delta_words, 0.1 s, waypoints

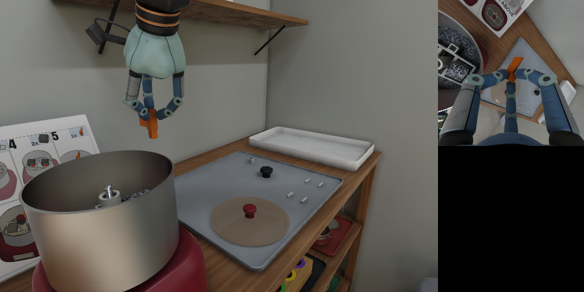R -126 80 443, -26 87 42, 56 -21 80, 16, tips 0 -15 146, 15 9 146, -13 8 147. Base. Camera 385, -1 33 95, 100 2 0

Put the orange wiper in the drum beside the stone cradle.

R left 48 down 1 near 86 tipnear 2 ccw 1 tipright 1 close 14t500508496i490494495m511493494 B500500500
